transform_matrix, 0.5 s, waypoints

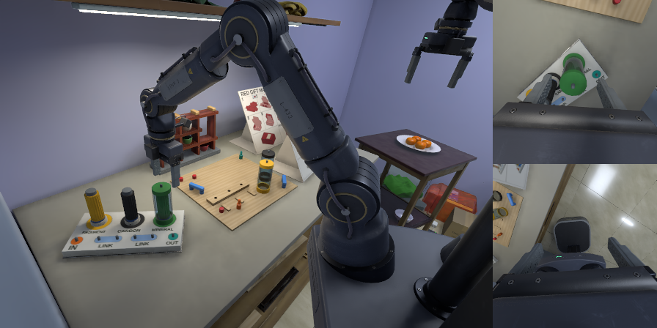R 441 -64 486, 0 0 -100, 0 -100 0, 110. L 210 652 182, 0 0 -100, -50 -86 0, 76. Base. Camera -374 374 603, 86 7 -50, 13 -99 8
right matrix: 1.000 0.000 -0.002 0.441 0.000 -1.000 -0.002 -0.064 -0.002 0.002 -1.000 0.486; gripper: 0.110
left matrix: 0.863 -0.504 0.000 0.210 -0.504 -0.863 0.005 0.652 -0.002 -0.004 -1.000 0.182; gripper: 0.076
base: 0.000 0.000 0.000

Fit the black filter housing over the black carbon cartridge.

right matrix: 1.000 0.000 -0.001 0.441 0.000 -1.000 0.000 -0.064 -0.001 0.000 -1.000 0.486
left matrix: 1.000 0.015 -0.002 0.331 0.015 -1.000 0.002 0.548 -0.002 -0.002 -1.000 0.191
